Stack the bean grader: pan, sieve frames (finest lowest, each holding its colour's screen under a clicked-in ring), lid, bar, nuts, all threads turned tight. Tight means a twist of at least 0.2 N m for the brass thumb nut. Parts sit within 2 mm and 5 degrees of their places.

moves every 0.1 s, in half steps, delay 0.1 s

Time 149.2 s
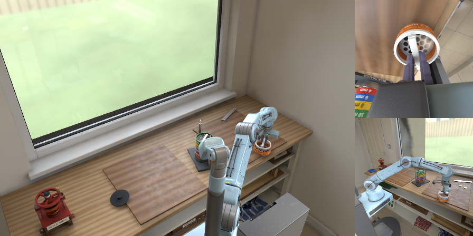C534 R633795612500600500591500458011e588726546

R497522495
R501528498
R500530500
R500526500
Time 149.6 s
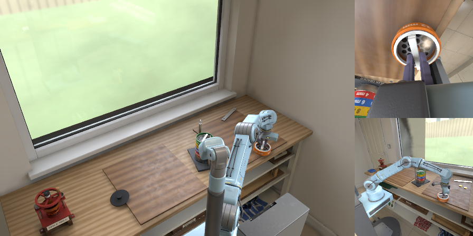C534 R632800611500600500591500458011e587726546

R500516500
hold
R500500500
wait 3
R500508500
R500514500
R500522500
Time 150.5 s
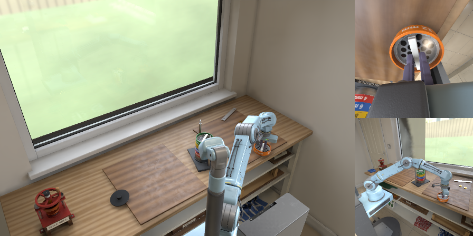C534 R632802611500600500591500458011e587727547

R500530500
R500536500
R500542500498500501500
R500544500
